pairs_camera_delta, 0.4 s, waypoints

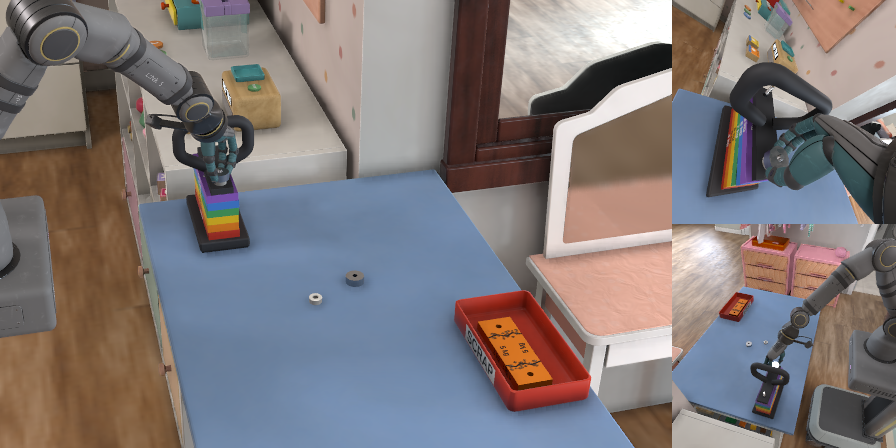R -202 -91 1942, -2 86 51, 41 -46 79, 24, tips 12 21 104, 20 57 105, 5 57 106. Base. Camera 1081, 2 -85 -52

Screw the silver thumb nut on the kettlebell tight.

position x=-1 y=+1 z=+0 rotation rx=-0.4 ry=+25.2 rz=+15.3 grip=-15 thumb thumb_x=+3 thumb_y=+20 thumb_z=-6 index index_x=-1 index_y=-8 index_z=-2 middle middle_x=-1 middle_y=-10 middle_z=-4 | base forward=+0 left=+0 turn_left=+0.0
